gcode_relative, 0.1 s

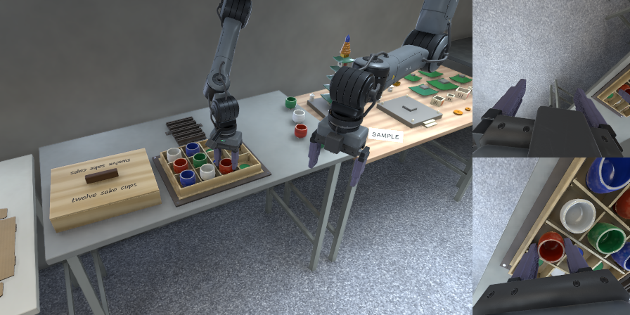R 345 -181 56, 0 0 -100, 34 -94 0, 49. L 415 207 268, 0 0 -100, 0 -100 0, 94. Base. Camera 1028 411 770, -62 -50 -61, -62 78 0

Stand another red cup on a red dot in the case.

T1 G91 G1 X0.0 Y0.0 Z0.0 A0.0 B0.0 C0.0 S65.7
